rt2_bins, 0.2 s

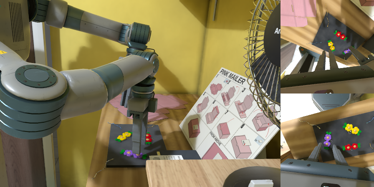R 584 -43 50, 0 0 -100, 12 99 0, 48. L 502 105 130, -13 -17 -98, 79 -62 0, 14. Base. Camera 677 -667 416, -15 94 -30, 98 17 5

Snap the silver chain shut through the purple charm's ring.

0 128 127 120 128 128 128 159 128 128 128 128 128 128 228 128 128 128
